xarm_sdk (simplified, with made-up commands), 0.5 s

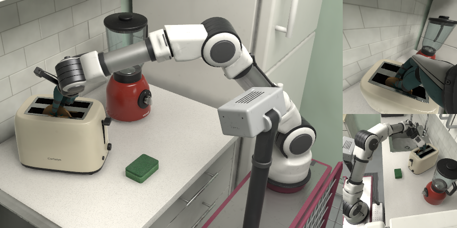R 853 311 1119, 40 19 -90, 44 -90 0, 1, tips 15 39 124, 24 57 125, 6 55 125, -10 41 58. Camera -66 1066 1841, 47 -70 -54, -82 -57 2
arm.set_servo_cartesian([853.4, 310.5, 1119.1, 179.9, -26.3, 26.3])
arm.set_gripper_position(12)
arm.move_thumb(15.4, 39.3, 124.0)
arm.move_index(23.9, 56.5, 125.2)
arm.move_middle(5.7, 54.7, 125.0)
arm.move_ring(-9.9, 40.5, 58.5)

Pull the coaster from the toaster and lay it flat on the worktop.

arm.set_servo_cartesian([853.2, 310.7, 1196.5, 179.9, -26.4, 26.3])
arm.set_gripper_position(0)
arm.move_thumb(16.5, 53.6, 118.6)
arm.move_index(22.8, 50.7, 122.8)
arm.move_middle(5.7, 47.7, 122.0)
arm.move_ring(-9.9, 41.3, 57.1)
